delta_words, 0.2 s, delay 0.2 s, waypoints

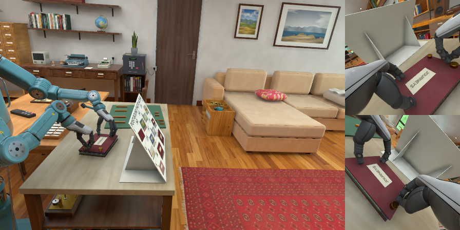R -386 542 931, 5 100 0, 100 -5 6, 0, tips 13 49 119, 23 49 123, 3 51 124. L -340 546 1081, -5 94 -34, -95 6 30, 59, tips 17 -9 124, 21 -83 125, 5 -84 125. Base. Camera 1388, 2 36 93, 100 -6 0

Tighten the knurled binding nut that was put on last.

R right 14 up 17 ccw 7 tipleft 2 open 31t502474505i501521503m504520501 L left 2 down 7 tipaway 0 close 2t498499500i500500500m499500500 B500500500
